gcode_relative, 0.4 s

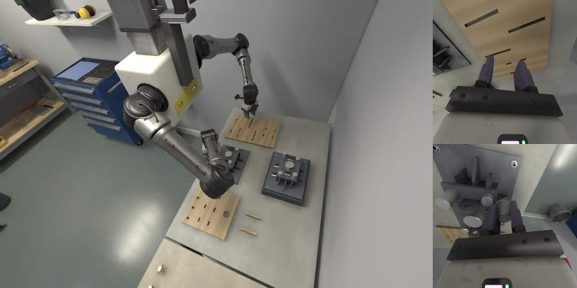R 171 -35 109, 0 0 -100, -94 -34 0, 21. L 279 321 147, -1 0 -100, 51 86 0, 40. Base. Camera 556 -601 1022, -34 55 -76, 91 38 -13

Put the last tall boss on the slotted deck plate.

T1 G91 G1 X25.0 Y82.9 Z30.3 A-0.2 B-0.1 C28.3 S0.3
